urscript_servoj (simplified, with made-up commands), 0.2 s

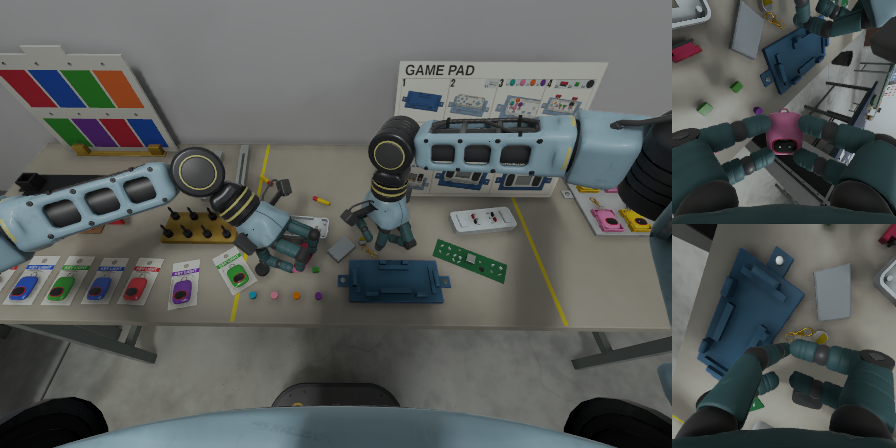R joints 92 29 -108 98 101 -77 32, 412 -87 821, -21 0 -98, 82 55 -17, 0, tips 1 1 132, 19 13 106, -19 13 106, -19 -13 106. L joints 66 55 -80 117 113 -63 116, 341 49 877, -30 -64 -71, -30 -64 71, 22, tips 18 19 107, 19 -19 107, -19 -17 106, -19 17 106. Torso joints 637. Base. Head 0 56. Camera 125 1 1325, 56 0 -83, 0 -100 0
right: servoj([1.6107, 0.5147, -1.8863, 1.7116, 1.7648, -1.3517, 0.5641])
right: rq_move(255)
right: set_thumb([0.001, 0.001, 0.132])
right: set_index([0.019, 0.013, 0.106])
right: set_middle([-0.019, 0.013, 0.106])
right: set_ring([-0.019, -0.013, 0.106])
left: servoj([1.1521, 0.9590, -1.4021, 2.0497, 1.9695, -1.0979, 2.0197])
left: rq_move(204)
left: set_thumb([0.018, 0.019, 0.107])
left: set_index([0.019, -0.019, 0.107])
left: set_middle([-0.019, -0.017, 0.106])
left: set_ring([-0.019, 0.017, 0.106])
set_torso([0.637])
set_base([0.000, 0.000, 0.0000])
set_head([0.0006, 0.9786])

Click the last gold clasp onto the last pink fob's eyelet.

right: servoj([1.5832, 0.5014, -1.8977, 1.6927, 1.7441, -1.3298, 0.5610])
left: rq_move(238)
left: set_thumb([0.018, 0.009, 0.099])
left: set_index([0.019, -0.002, 0.094])
left: set_middle([-0.019, -0.002, 0.095])
left: set_ring([-0.019, 0.003, 0.095])
set_head([-0.0010, 0.9774])
